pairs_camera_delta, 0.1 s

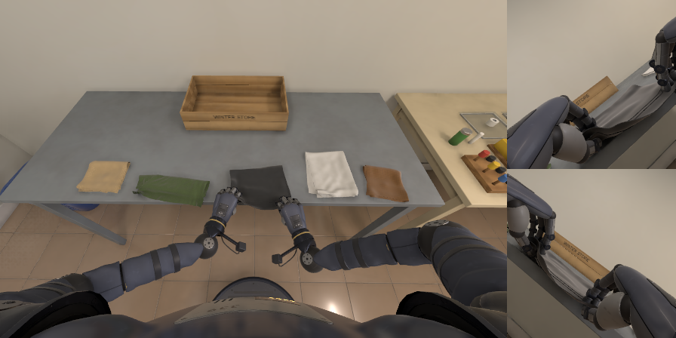R 98 139 754, -22 -18 96, -20 -95 -22, 2, tips 15 37 125, 21 54 126, 4 56 126, -13 54 122, -27 56 109. L -59 108 760, 23 -13 96, -23 95 19, 5, tips 15 -36 125, 21 -56 125, 4 -56 125, -13 -54 122, -28 -56 110. Base. Head 0 55. Camera 706, 0 -57 -82

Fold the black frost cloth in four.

R: position x=+0 y=+1 z=+0 grip=-2 thumb thumb_x=+0 thumb_y=+6 thumb_z=+0 index index_x=+0 index_y=-7 index_z=-1 middle middle_x=+0 middle_y=-6 middle_z=+0 ring ring_x=+0 ring_y=-5 ring_z=+0 little little_x=+0 little_y=-5 little_z=+0 | L: position x=+0 y=+1 z=+0 grip=-5 thumb thumb_x=+0 thumb_y=-5 thumb_z=+0 index index_x=+0 index_y=+5 index_z=+0 middle middle_x=+0 middle_y=+5 middle_z=+0 ring ring_x=+0 ring_y=+6 ring_z=+0 little little_x=+0 little_y=+6 little_z=+0 | head pan=+0.0 tilt=+0.1
